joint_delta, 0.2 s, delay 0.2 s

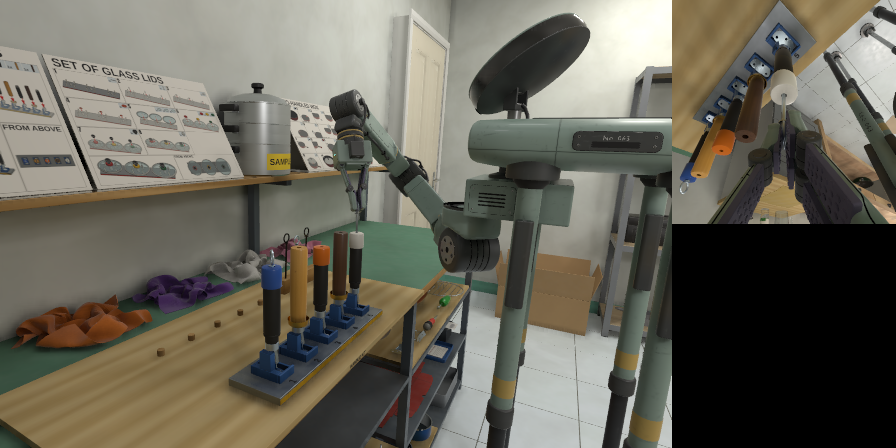R joints 48 109 -46 114 -31 101 137, 456 147 291, -29 30 -91, -73 -68 2, 3. Torso joints 618. Base. Camera 51 986 427, 47 -86 -19, -87 -48 3

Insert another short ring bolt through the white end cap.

R514466472555470469494497 B500500500
